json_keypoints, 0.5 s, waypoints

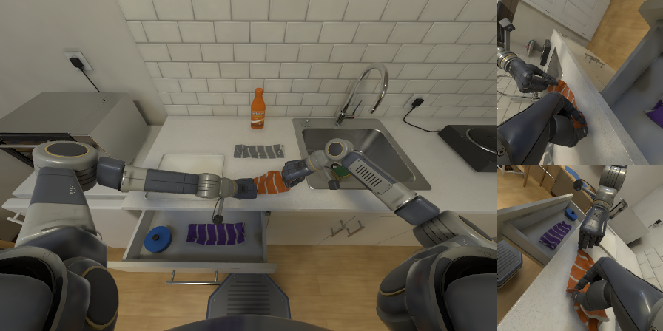R 464 -166 963, 8 0 -100, 1 100 0, 0, tips 15 38 125, 16 52 126, 6 45 63, -10 43 56, -22 42 51. L 441 6 925, 43 -1 -90, 1 100 0, 0, tips 15 -38 124, 16 -55 125, 6 -44 74, -10 -41 66, -21 -39 60. Base. Head 0 52. Camera 108 0 1539, 62 0 -78, 0 -100 0
{"right": {"points": [454.4, -165.7, 1082.7, 464.1, -175.6, 963.1, 464.2, -155.6, 963.1], "thumb": [14.5, 38.1, 124.7], "index": [16.4, 52.3, 125.8], "middle": [6.5, 45.0, 62.9], "ring": [-10.1, 42.7, 55.7], "little": [-21.8, 41.6, 50.8]}, "left": {"points": [388.7, 6.4, 1032.9, 441.0, 15.7, 924.9, 440.7, -4.3, 924.9], "thumb": [15.2, -37.5, 124.1], "index": [16.1, -55.4, 125.2], "middle": [6.3, -43.6, 74.4], "ring": [-10.1, -40.5, 66.0], "little": [-21.2, -39.2, 59.8]}, "base": [0.0, 0.0, 0.000], "head": [-0.001, 0.900]}

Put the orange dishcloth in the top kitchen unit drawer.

{"right": {"points": [455.3, -165.8, 1082.5, 464.9, -175.7, 962.9, 465.1, -155.6, 962.9], "thumb": [17.5, 59.9, 116.0], "index": [21.3, 29.3, 115.1], "ring": [-10.6, 42.2, 56.2], "little": [-21.0, 40.7, 51.6]}, "left": {"points": [403.6, 2.6, 1054.6, 446.3, 22.8, 942.3, 445.9, -18.8, 942.4], "thumb": [15.2, -22.3, 124.2], "index": [14.7, -72.8, 125.6], "middle": [6.4, -43.5, 73.7], "ring": [-10.0, -40.5, 65.5], "little": [-21.1, -39.2, 59.1]}, "base": [0.1, -0.2, 0.000]}
